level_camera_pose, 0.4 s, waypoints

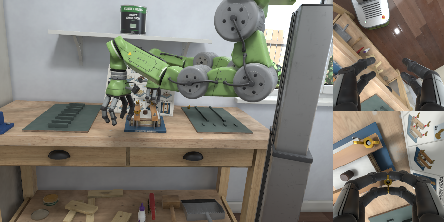R -54 353 1396, 0 100 0, 28 0 96, 0, tips 18 -8 130, 18 7 130, -18 7 130, -18 -8 130. L -162 299 932, 0 100 1, -56 1 -83, 60, tips 18 38 147, 18 -38 147, -18 -38 146, -18 38 146. Base. Camera 1323, 2 27 96, 100 -6 0
R487588599500600500528500596000t500500500i500500500m500500500r500500500 L459575483500600501444501417060t500500500i500500500m500500500r500500500 B500500500

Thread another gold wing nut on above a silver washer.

R491580601501600500521500598001t500498500i500501500m500501500r500498500
